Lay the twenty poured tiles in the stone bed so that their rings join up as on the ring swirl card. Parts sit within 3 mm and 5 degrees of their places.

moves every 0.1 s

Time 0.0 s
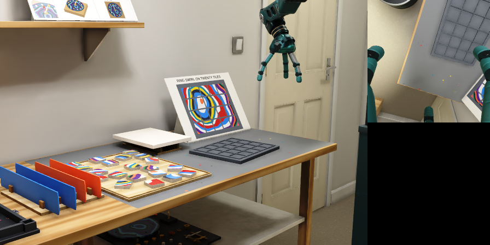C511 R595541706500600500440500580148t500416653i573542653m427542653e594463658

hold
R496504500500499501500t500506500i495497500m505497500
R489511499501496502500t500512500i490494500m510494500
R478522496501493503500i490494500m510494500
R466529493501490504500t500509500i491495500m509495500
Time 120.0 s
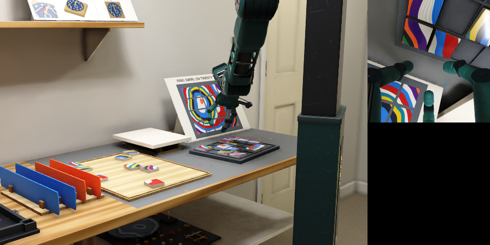C511 R539594742482597514430497429058t500463653i530518652m466520652e546541656

R440490489506459485500
R436491490510460490500t500501500
R434493488510467498500
R432493485509474505500
R433495478506479507500
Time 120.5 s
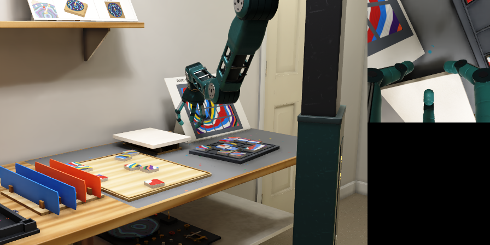C511 R505590735485597519486517403056t500464653i531518652m468518652e536547646

R435497471503482507500
R438498466501484505500
R441499462500484504500
R442499459500484504500
R444499456500485504500
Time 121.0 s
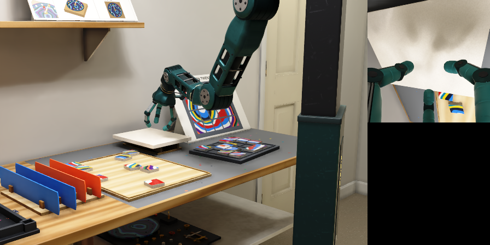C511 R473589717472595515514520403056t500464653i532518652m468518652e528550637

R445500454499486503500
R449504455496487501500
R459518458488494495500
R471530465481501490500
R486529475481506488500
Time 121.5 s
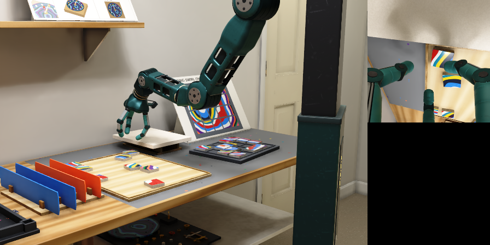C511 R450595694475597497529504404056t500464653i531518652m468518652e517547634

R498520486486506490500
R503509493492504495500
hold
hold
hold
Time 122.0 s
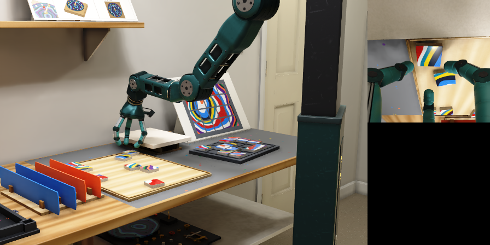C511 R450601689483597485523489403056t500464653i531518652m468518652e513542637

R500505500500501499500
R500510500500502499500
R500512500
R500510500
R500508500
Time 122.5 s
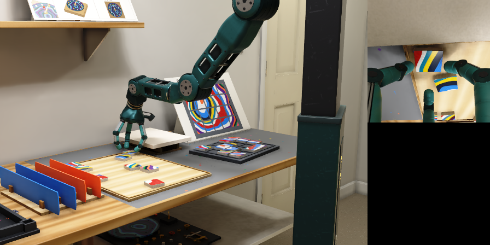C511 R450605689484597485521488403056t500464653i531518652m468518652e512542637

R500506500
hold
hold
hold
Rt500509500i492495500
hold
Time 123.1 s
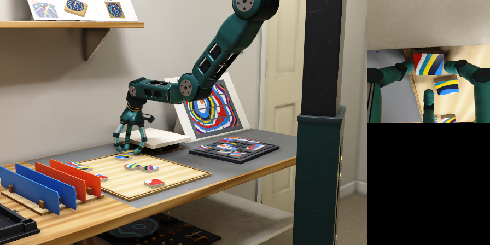C511 R450607689484597485521489403054t500465653i530518652m468518652e512542637

hold
Rt500507499i494497500
Rt500507498i492495499
Ri490494498
Rt500506498i488493496
Ri486492495
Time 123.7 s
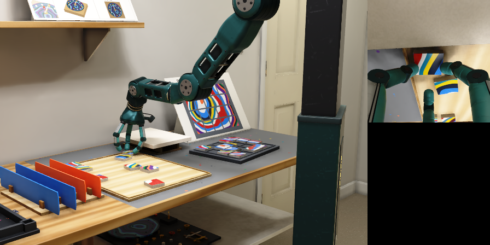C511 R450606689484598485521489403046t500473653i526515654m468518652e512542637

Ri484491493
hold
hold
R500500500
R500493500e500492500
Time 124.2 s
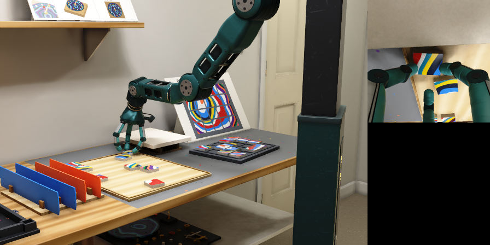C511 R450606689484598485521489403046t500471653i524514653m468518652e512542637

R500484500e500482500
R499475501e499476500
R500472500e500478500
R500473500e500479499
R500477500e500479499
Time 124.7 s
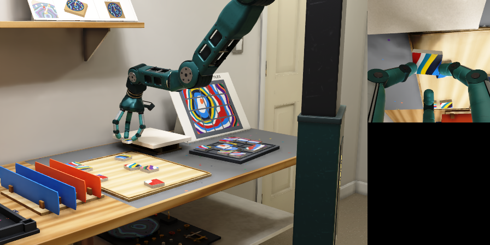C511 R450593689483597485521489403046t500470654i523513653m468518652e512532637

R500482500e500479500
R500488500e499480500
hold
hold
hold
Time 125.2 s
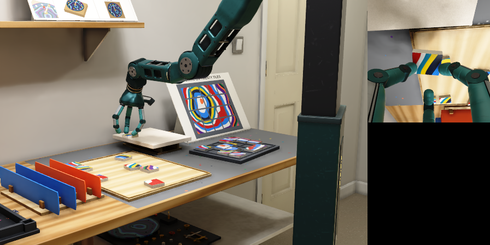C511 R450589689484598485521489403046t500470654i523513653m468518652e512524637

hold
hold
R503498500498505502500
R507496501494512506500
R513494501488521510500
R518492501484528514500
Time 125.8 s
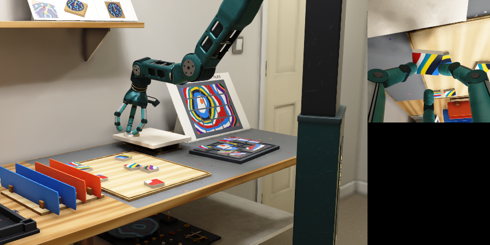C511 R452588689473594480506481402046t500470654i523513653m468518652e516527637

R522491501482533516500
R524492501480536516500
R525493501480537516500
R526495500480537516500
R527497500481537517500
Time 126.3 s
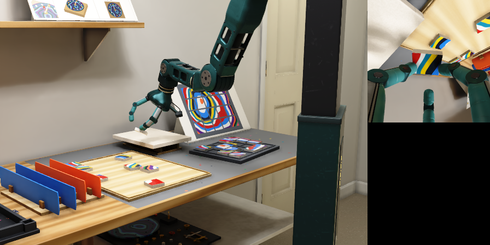C511 R463583690434573481459445427046t500469654i523513653m468518652e531535633

R528498500481537516500
R529499500481537516500
R530500500481538515500
R531501500481539514500
R531500500480539514500
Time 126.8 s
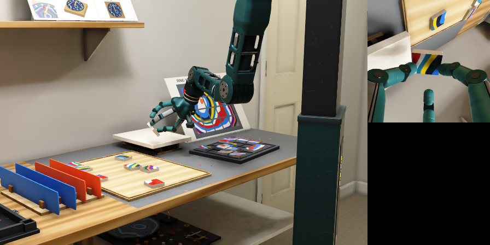C511 R478582691415550514448416486046t500469654i523513653m468518652e545543620

R532500501479538513500
R532499503479538512500
R531499504478537510500
R530499505476537508500
R530500507474536506500
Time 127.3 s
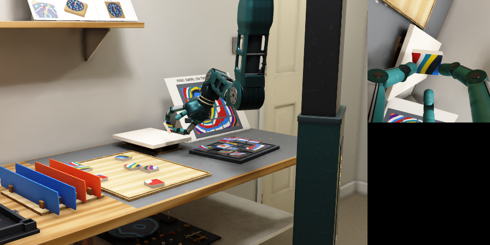C511 R495582694429548551477415548046t500469654i523513652m468518652e551545610

R529502508473536504500
R529503509472536501500
R528505509472536499500
R527507508473536498500
R526509507473536497500
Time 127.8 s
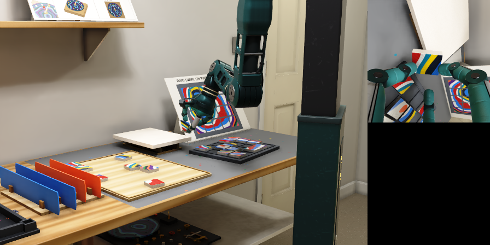C511 R511585698465575557524449582046t500469654i523513652m468518652e550544617

R526511505473536496500
R525512504473536495500
R525513501473536493500
R525514499473536492500
R525517496473535491500
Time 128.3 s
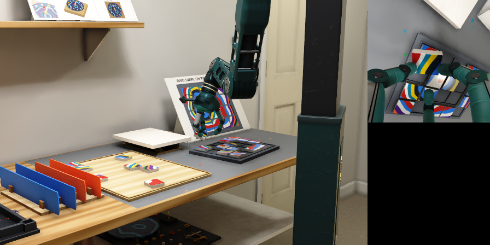C511 R525592699503597523572482567046t500469654i523513652m468518652e548539632

R524518493474532491500
R520516492479525492500
R515512492485517494500
R508506495493508496500
R503501498498503499500
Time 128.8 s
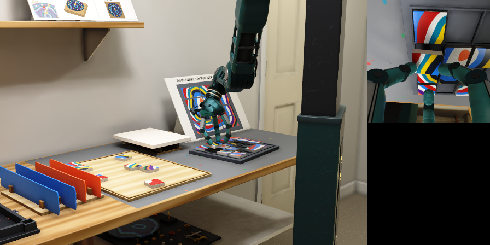C511 R535599695518597486591489539046t500469654i523513652m468518652e549533644

hold
hold
R500505503496497499500
R500510505492495498500
R500511505493496499500
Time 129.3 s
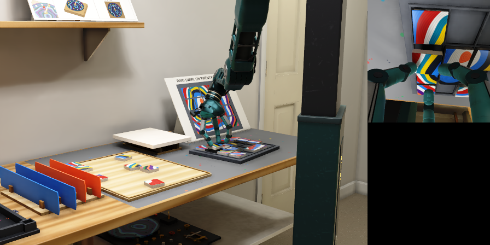C511 R535601695520596481590490542046t500469654i523513652m468518652e548529650

R500510502
R500508500
R500505499
hold
hold
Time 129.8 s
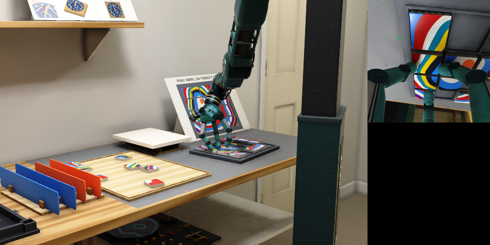C511 R535604695520596479589491544046t500469654i523513652m468518652e547526653

hold
hold
Rt500503499i501501500
Rt500501500i501500500
Rt500499500
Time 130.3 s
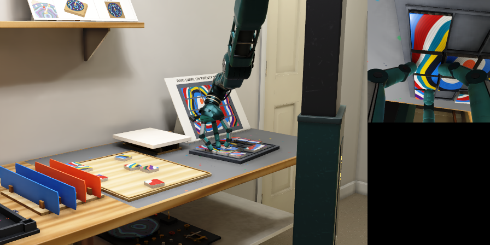C511 R535605695520596479589491544046t500469654i523513652m468518652e547526653

R500499500t500498500i501501500m499501500
R500495500t500497500i502501500m498501500
R497489499t500494499i507504500m495503500
R484480497497501502500i508505500
R467473494495500504500t500497499m498501500
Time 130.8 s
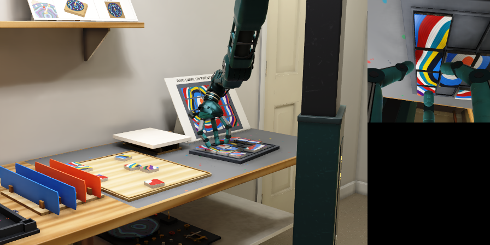C511 R533600695519596478590492543056t500463653i528516652m465520652e547527652

R452472490493499507500m501500500
R444478483492499509500m503498500
R442486476493497512500t500501500m504498500
R443492469494496514500
R445497463494495516500
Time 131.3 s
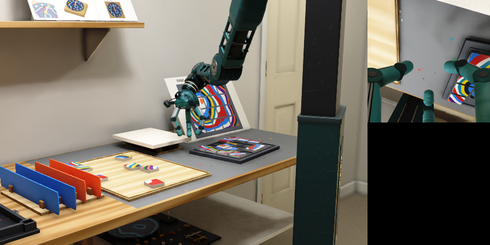C511 R504590685504594467587513547057t500463653i532518652m467519652e538528650

R446500461496495517500
R447501460498495517500
R448502458500495517500
R449504457501497517500
R451508456503500516500
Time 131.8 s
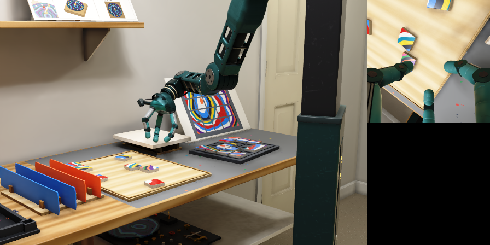C511 R476590663480591464575538554057t500464653i532518652m468518652e533534637

R455515456504503513500
R461521459505505511500
R472521469504506508500
R482517481503505505500
R492511492502503502500
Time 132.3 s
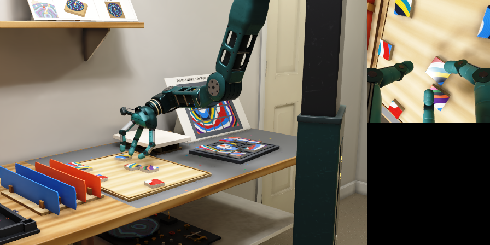C511 R458599645463589472572546552057t500464653i532518652m468518652e534540622

hold
hold
R500500500
hold
R500504499500501501500
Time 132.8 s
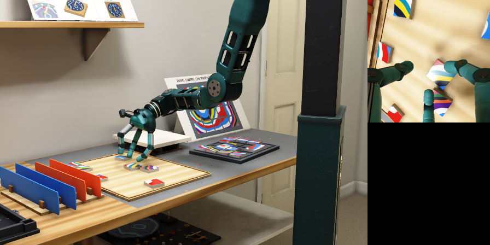C511 R458600644462588473572547551057t500464653i532518652m468518652e535540622

R501509499
R501511500500500501500
R501510500
R500508500
R500506500
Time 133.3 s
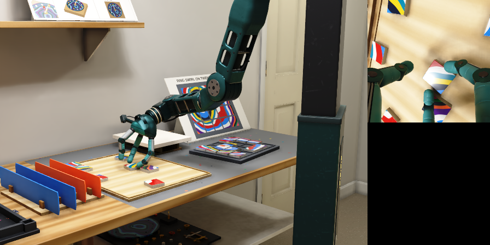C511 R458605644461588473572548551057t500464653i532518652m468518652e534540622

hold
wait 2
Ri492495500m509495500
Rm511494501
Rm512493500
Ri496498500m505497500
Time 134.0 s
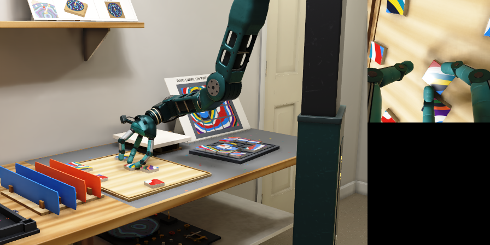C511 R458605644461588473572548551048t500464653i527516653m475514654e534540622

Ri492496499m505497498
Ri489494498m506497497
Ri486492496m506496495
Ri484491494
Ri483490492m508495495
